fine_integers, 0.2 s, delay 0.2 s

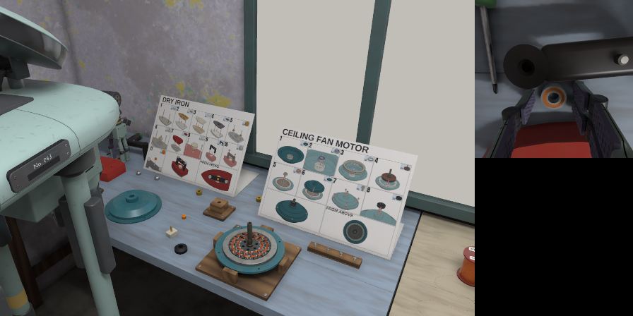R 828 307 801, 0 0 -100, -21 -98 0, 52. Base. Camera -411 -629 1569, 84 28 -47, 31 -95 -2
82807,30707,80123,31212,-3243,22,5167,0,0,0

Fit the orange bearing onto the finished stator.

82756,30768,80107,31209,-3242,22,526,1,1,0
